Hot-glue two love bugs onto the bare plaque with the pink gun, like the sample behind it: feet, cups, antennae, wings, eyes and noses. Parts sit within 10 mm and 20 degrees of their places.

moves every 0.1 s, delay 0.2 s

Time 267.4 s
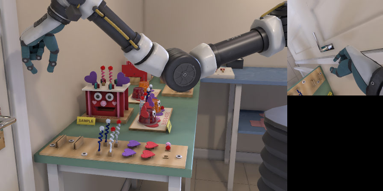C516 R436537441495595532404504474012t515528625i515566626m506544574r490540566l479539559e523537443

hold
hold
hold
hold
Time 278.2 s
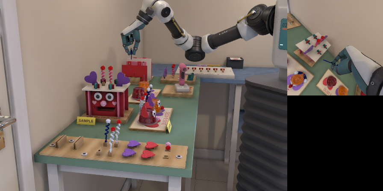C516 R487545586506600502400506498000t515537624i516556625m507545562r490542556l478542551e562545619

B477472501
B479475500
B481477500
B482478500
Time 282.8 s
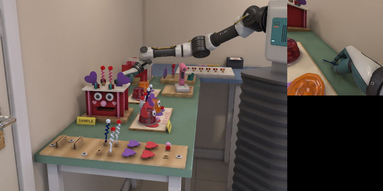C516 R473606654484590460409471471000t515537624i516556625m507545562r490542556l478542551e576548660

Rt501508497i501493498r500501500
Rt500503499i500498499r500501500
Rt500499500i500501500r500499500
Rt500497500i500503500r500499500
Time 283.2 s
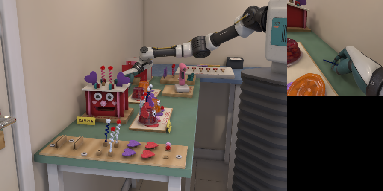C516 R473606654484590460409471471000t515537624i516556625m507545562r490543556l478542551e576548660

Rt500495500i499504500
R502498498t500492500i499507500m500499505r500498503l501498502
Rt500491500m500500505r500499506l500499503
Rt500491501m500500505l501498505
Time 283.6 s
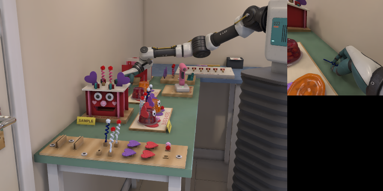C516 R473606654484590460409471471005t515533624i515562625m507545564r490541557l478541551e576548660

R503497499m500500503r500500503l500499503
R504491502t499493501m500498505r500500502l501498503
R505484506t499494501r500500502l501499503
R505476510t499498500m500499504r500500502
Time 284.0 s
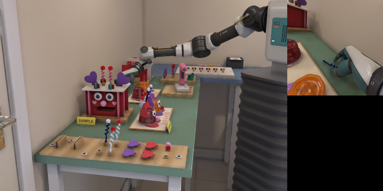C516 R473605654484590460409471471013t515526624i515566625m507544570r490540563l478539556e577547661

R506472510t500503500r500500502
R506474509t500504500r500500502l500500501
R505480506m499501501
R504488503t500502500
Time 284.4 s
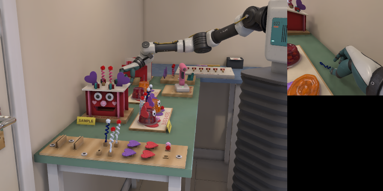C516 R474596658484590461409471471013t515526624i515566625m507543573r490540565l479539559e580541667

hold
hold
hold
R502496486493502497500
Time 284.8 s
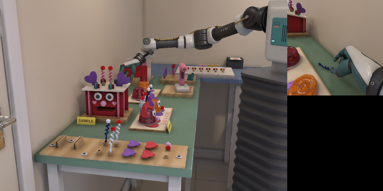C516 R475594659484590460409471471012t515528624i515566625m506544574r490540566l479539559e580538669

R502494471485504494500
R503489455477507489500
R503485446473508487500
R503479441473507486500
R503474440475505487500
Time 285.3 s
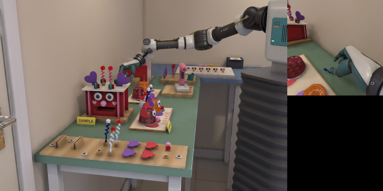C516 R475592650488584447406474480012t515528624i515566625m506544574r490540566l479539559e581540668

R503469441478504489500
R504467442482502491500
R506465443486500495500
R509465443490498498500
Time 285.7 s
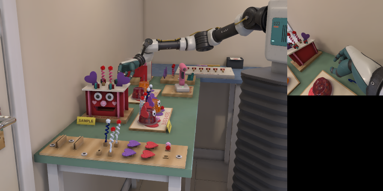C516 R476583627496564423401486494012t515528624i515566625m506544574r490540566l479539559e582541668

R514467442493497500500
R518471442495496501500
R523477444496495503500
R525483448497495504500
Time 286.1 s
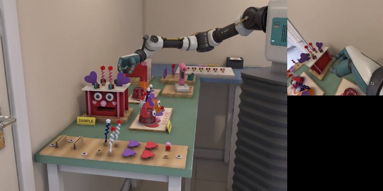C516 R479570605500552414401490494012t515528624i515566625m506544574r490540566l479539559e582542668

R523489459498496503500
R518494472499497502500
R510497486
R505498494
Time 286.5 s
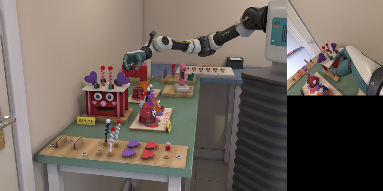C516 R488563586503548413402486489012t515528624i515566625m506544574r490540566l479539559e584548666

hold
hold
hold
hold
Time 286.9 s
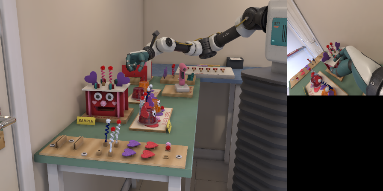C516 R491563582504548412402485487012t515528624i515566625m506544574r490540566l479539559e584550665

hold
R500499499
hold
R500499499
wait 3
B499499499
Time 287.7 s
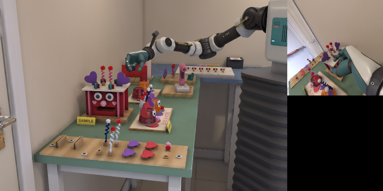C516 R490563582504548412402485487012t515528624i515566625m506544574r490540566l479539559e584550665

B495497496
B488494491
B482490486
B476487482
B470484478
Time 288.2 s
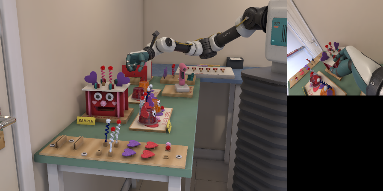C516 R491563585503548412402486488012t515528624i515566625m506544574r490540566l479539559e587550668

B465482474
B461480471
B458479469
B455477467
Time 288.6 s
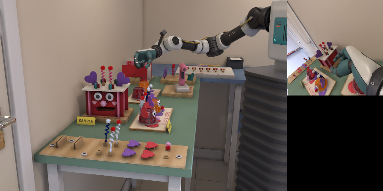C516 R500563607498548412401485494012t515528624i515566625m506544574r490540566l479539559e600550683

B454476465
B453476465
B454477466
B455477466
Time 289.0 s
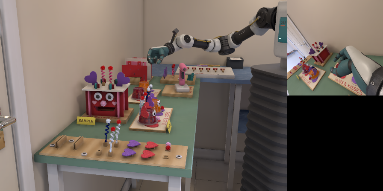C516 R516563637490548413401485504012t515528624i515566625m506544574r490540566l479539559e623550704

B458478468
B460480470
B464482473
B468484476
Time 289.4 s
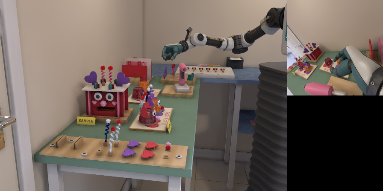C516 R536563667481548414402485513012t515528624i515566625m506544574r490540566l479539559e647550723

B474486480
B479489485
B486492489
B492495494
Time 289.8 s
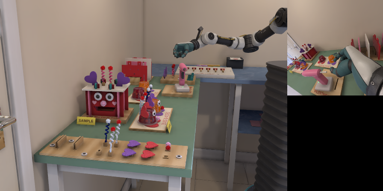C516 R553563689475548416403485521012t515528624i515566625m506544574r490540566l479539559e670550737

hold
hold
hold
hold
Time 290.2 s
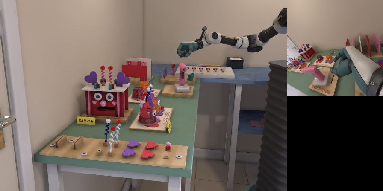C516 R556563694473548416404485522012t515528624i515566625m506544574r490540566l479539559e673551738

hold
hold
hold
hold
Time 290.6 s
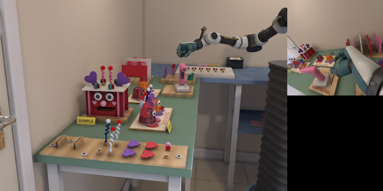C516 R556563693474548416404485522012t515528624i515566625m506544574r490540566l479539559e673550739

hold
R502489490499500503500
R505480480499500507500
R512474468498499508500
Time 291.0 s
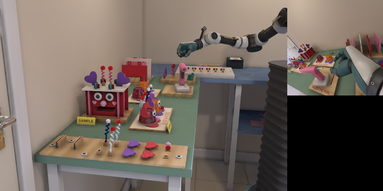C516 R556563694474548416404485522012t515528624i515566625m506544574r490540566l479539559e673550739

R520477461496498506500
R527492458494496500500
R530511461493496494500
R527532467488497488500
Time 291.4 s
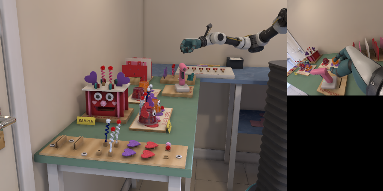C516 R562555680472542414405479521012t515528624i515566625m506544574r490540566l479539559e676552739

R521546473483501486500
R505553480478506489500
R490552484476510494500
R473542485480512501500
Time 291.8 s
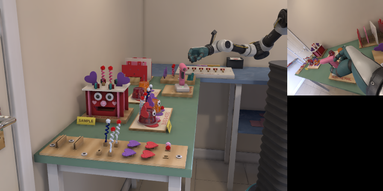C516 R570570670476528407403498524012t515528624i515566625m506544574r490540566l479539559e683566729

R463529486487511505500
R464515489495508507500
R472506493500505506500
R485501496
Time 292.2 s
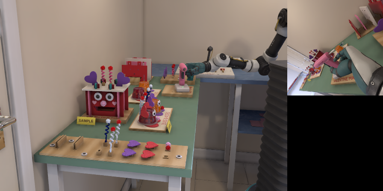C516 R558582664464507407407500537012t515528624i515566625m506544574r490540566l479539559e679583707

hold
hold
hold
hold
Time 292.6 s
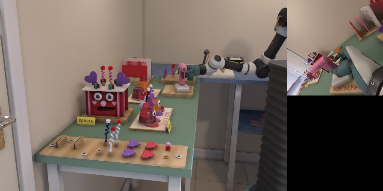C516 R554583664461507408408497538012t515528624i515566625m506544574r490540566l479539559e676584703

hold
Rt500497501i500505502m500500504
Rt500485502i500517502m499504520r500496510l500500502
Rt500471501i501529500m498525542r499505535l501500524
Rt500466498i504528498m498549544r497538553l497521546
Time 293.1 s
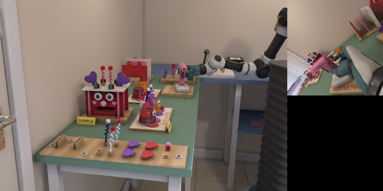C516 R554583664461507408408497539015t515526625i515569627m506543577r490540566l479539559e676584703

Rt500475497i504520498m499556528r498564542l491555542
Rt500487497i504512498m500533509l492559519
Rm500518500r500532501l496542496
Rm500507499r500513498l501515494
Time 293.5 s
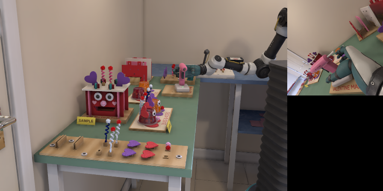C516 R554583664461507408408497539093t515491624i519602625m504596626r487586624l473575610e676584703

Rl501507496
R500498498t500510502i500489501m500489500r500490499l500495502
R499499497t500511501i500488501
R498499495t500507501i500496500m500489500r500490500
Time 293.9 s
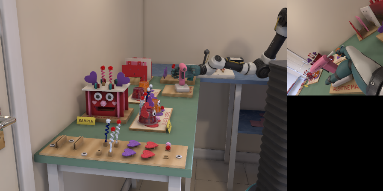C516 R554583664461507408408497539096t515490624i521601626m504603625r488603622l473598605e676584703

R498500493t500503500i501498500r500496500
R498499493t500502500i501500500m500500499
R499500493500499500500t500514501i500493501m500498500
R498499493t500503500i499500500m500499500
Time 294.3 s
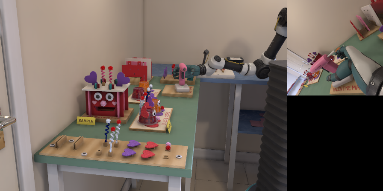C516 R553583662461507408408497538080t515498625i521594626m504592625r488593622l473590609e675584701

R498500493500499500500t501513500i500494500m500495500
R498500493t500499499i500502499m500499500
R498500493500499500500t500494499m500502500
R498500493i500503499
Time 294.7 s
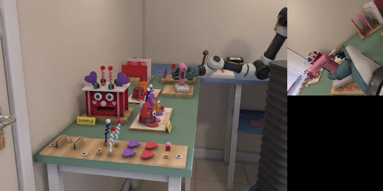C516 R552584660463507408407497537064t516510625i521589626m504589625r488593622l473590609e674585698

R498499494500499500500t500495500
R499499494
R498499493
R498499492
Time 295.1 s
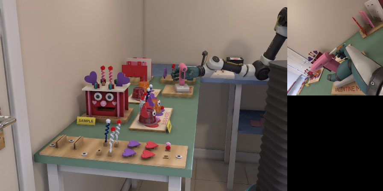C516 R551584658464507407407497536076t515501624i521592625m504592625r488593622l473590609e673586697

R498499492
R499499493
R499500493500499500500
R499499493
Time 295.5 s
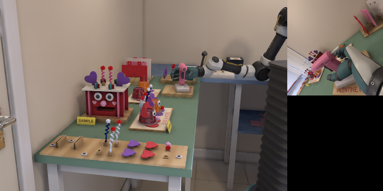C516 R550584655464507407407497536076t515501625i521592625m504593625r488593622l473590609e671586694

R498499493
R498498493
R498499493
R499499493
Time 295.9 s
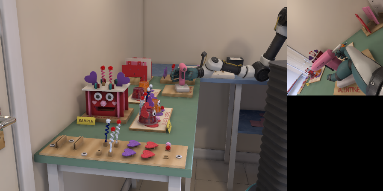C516 R549585653464507407407497535076t515501625i521592625m504593625r488593622l473590609e670587692

R499499493
R499499494
R498499494
R498499493
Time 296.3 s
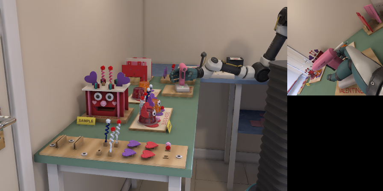C516 R548585651464507407407497535076t515501625i521592625m504593625r488593622l473590609e670587689

R498498492
R499498492
R499499493
R499499493
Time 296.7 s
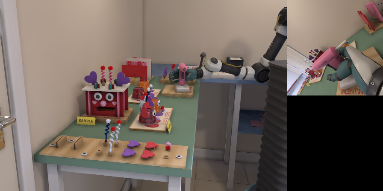C516 R547585648464507407407497535076t515501625i521592625m504593625r488593622l473590609e669587687

R499499493
R499499493
R499499493
R498499493
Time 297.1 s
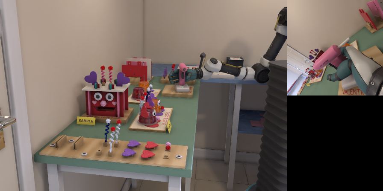C516 R547585646464507407407497535076t515501625i521592625m504593625r488593622l473590609e668588684

R498498493
R498498494
R500498496l500503499
Rl499504498
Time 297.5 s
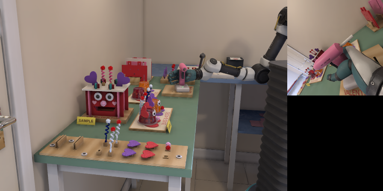C516 R546586644464507407407497535076t515501625i521592625m504593625r488593622l473590609e667588682

hold
R501498499
hold
Rt501505500i500484500m500486500r500485500l496502500
Ri501487502m499489502r498485501l496489503
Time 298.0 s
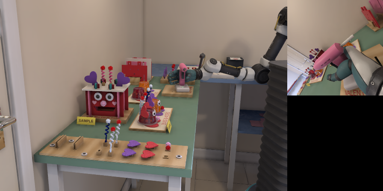C516 R545586643464507407407497535076t515501625i521592625m504593625r488593622l473591609e666588681

Ri502492502m499492503r498482499l498483504
Rt500502500i501492502m499492503r499483497l499483503
Ri501492501m500490501r501483496l501484501
R501498499i500490501m500488500r502484495l502484500
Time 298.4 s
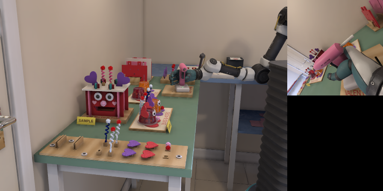C516 R545586643464507407407497535060t516506625i522580627m503582627r486577622l469581611e666588681

Ri499489500m501487499r502485493l505485498
Ri499487498m501487498r502485492l506486497
Ri499486497m501487497r502486491l506486496
Rm500491498r502487490l506487495
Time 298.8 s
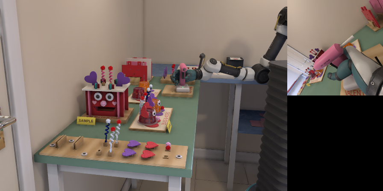C516 R545586643464507407407497535046t516507625i522569628m503568628r488555616l471560612e666588681

Rr501488490l506487494
Rr501489489l505487493
Rr501491488l504490493
Rr501492488
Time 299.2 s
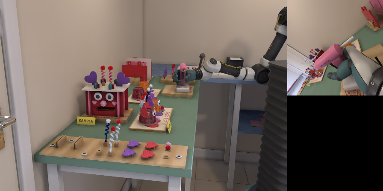C516 R545586643464507407407497535033t516507625i521555625m504555626r490536601l479541605e666588681

Rt500499500r501493487l504496495
Rt499495500r501495488l504498496
R502498500r501497491l504499496
Rt498497500r500500493
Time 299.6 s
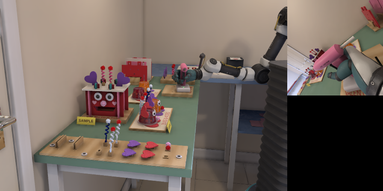C516 R545586643464507407407497535033t516506625i521555625m504555626r491526586l481533598e666588681

Rt498498500r500500493
Rt498500500r500500492l503500498
hold
Rt501511500i499493497m501492495r500503497l499505501
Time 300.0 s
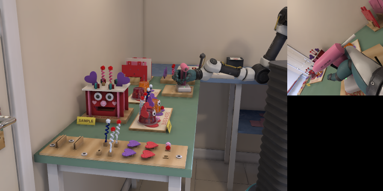C516 R546586643464507407407497536038t514502625i521555625m504555626r492525578l483532596e667588681

Rt503521499i499492496m501488492r500502495l502499496
Rt502518499i500493496m501489492l503495493
Rt501507500i500495497m500493494l504491489
Rt499496500i500495496m500496494r500501495l503492489
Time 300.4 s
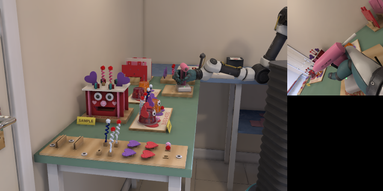C516 R546586643464507407407497536022t514512625i520549623m505547621r492526576l482534595e667588681

Rt499494501m500497495l501493489
Rt499496500i499497497m500498495r500501496l500495491
Rt499500500i499497496m500498495l501497493
hold
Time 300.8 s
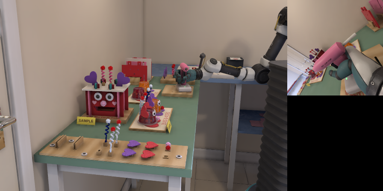C516 R546585643464507407407497536011t515515624i521542618m505540613r492526575l482525585e667588681

hold
hold
R501487499
R500475500501499500500
R500467504504498499500
